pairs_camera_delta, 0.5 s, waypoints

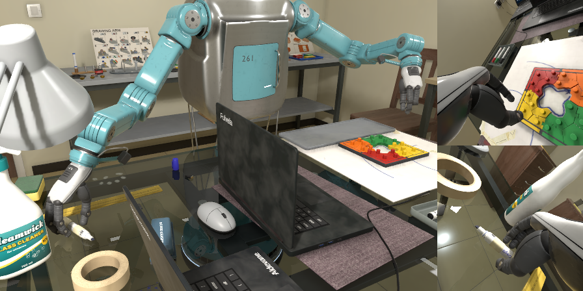R -323 178 791, 1 93 37, -59 30 -75, 31, tips 16 23 124, 24 69 125, 7 69 125. L 619 -123 1176, 1 93 37, 11 -37 92, 12, tips 15 -28 124, 15 -66 125, 7 -43 74. Base. Camera 469, -1 -93 -37

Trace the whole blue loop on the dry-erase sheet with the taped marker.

R: position x=+18 y=+6 z=-13 rotation rx=+0.1 ry=+1.2 rz=+0.5 grip=+1 thumb thumb_x=+0 thumb_y=+0 thumb_z=+0 index index_x=+0 index_y=+1 index_z=+0 middle middle_x=+0 middle_y=+0 middle_z=+0 | L: thumb thumb_x=+0 thumb_y=+0 thumb_z=+0 index index_x=+0 index_y=+0 index_z=+0 middle middle_x=+0 middle_y=+0 middle_z=+0 | base forward=+0 left=+0 turn_left=+0.0
